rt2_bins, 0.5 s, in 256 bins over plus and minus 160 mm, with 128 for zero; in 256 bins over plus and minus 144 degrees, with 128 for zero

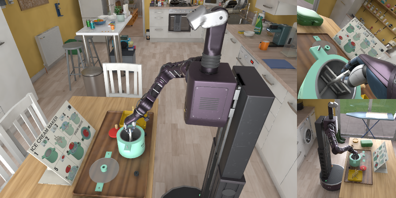R 421 -141 155, 3 5 -100, 95 31 5, 5, tips 11 31 104, 20 49 106, 6 48 105, -8 36 48, -18 35 43. Base. Camera 164 677 956, 14 -82 -56, -99 -16 -2

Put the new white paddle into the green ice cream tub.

0 128 128 128 128 128 128 229 126 118 130 129 135 130 128 132 129 128 128 129 128 128 128 128 128 128
